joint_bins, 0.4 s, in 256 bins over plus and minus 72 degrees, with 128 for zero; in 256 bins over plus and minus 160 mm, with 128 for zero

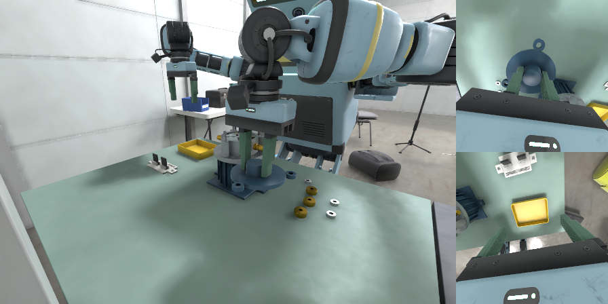R joints 143 62 -96 118 -73 98 -124, 429 -296 222, 0 0 -100, 0 -100 0, 110. L joints 123 23 -89 70 93 -94 48, 616 145 148, 0 -1 -100, 0 -100 1, 35. Torso joints 379. Base. Camera 915 335 311, -71 -61 -36, -65 76 -1

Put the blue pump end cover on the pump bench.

128 128 128 128 128 128 128 255 116 127 122 126 122 142 127 46 129 128 128 128
